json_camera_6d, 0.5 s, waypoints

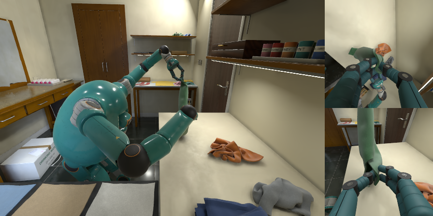R 154 50 846, 20 12 97, 98 0 -20, 0, tips 0 -11 147, 12 6 148, -12 5 148. L 129 -204 1014, 51 86 -10, 75 -49 -45, 0, tips 0 6 146, 12 -7 148, -12 -3 146. Base. Camera 1347, 1 -93 -36
{"right": {"position": [0.154, 0.050, 0.846], "rotation": [0.023, -0.993, 0.114, 0.980, 0.000, -0.198], "gripper": 0.000, "thumb": [0.000, -0.011, 0.147], "index": [0.012, 0.006, 0.148], "middle": [-0.012, 0.005, 0.148]}, "left": {"position": [0.129, -0.204, 1.014], "rotation": [0.433, -0.151, 0.889, 0.747, -0.492, -0.448], "gripper": 0.000, "thumb": [0.000, 0.006, 0.146], "index": [0.012, -0.007, 0.148], "middle": [-0.012, -0.003, 0.146]}, "base": [0.000, 0.000, 0.000]}

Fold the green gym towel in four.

{"right": {"position": [0.147, 0.014, 0.810], "rotation": [0.001, -0.944, 0.329, 0.979, -0.067, -0.195], "gripper": 0.000, "thumb": [0.000, 0.022, 0.126], "index": [0.012, -0.019, 0.134], "middle": [-0.012, -0.020, 0.133]}, "left": {"position": [0.132, -0.189, 1.036], "rotation": [0.469, -0.105, 0.877, 0.695, -0.569, -0.440], "gripper": 0.000, "thumb": [0.000, -0.010, 0.138], "index": [0.012, 0.007, 0.141], "middle": [-0.012, 0.008, 0.141]}, "base": [0.000, 0.000, 0.000]}
